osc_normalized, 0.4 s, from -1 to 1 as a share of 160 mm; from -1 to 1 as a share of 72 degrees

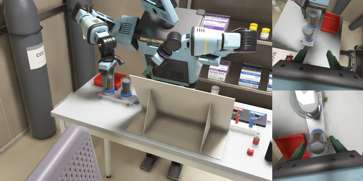R 466 -194 972, -1 0 -100, 100 6 -1, 80. L 413 -2 1054, 0 -58 -82, -100 0 1, 64. Base. Camera 1594 436 1693, -79 -33 -52, -40 92 2

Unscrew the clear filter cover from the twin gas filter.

[-0.004, -0.005, -0.009, 0.000, 0.000, 0.000, 0.27, 0.000, 0.000, 0.000, 0.000, 0.000, 0.000, -0.16, 0.000, 0.000, 0.000]
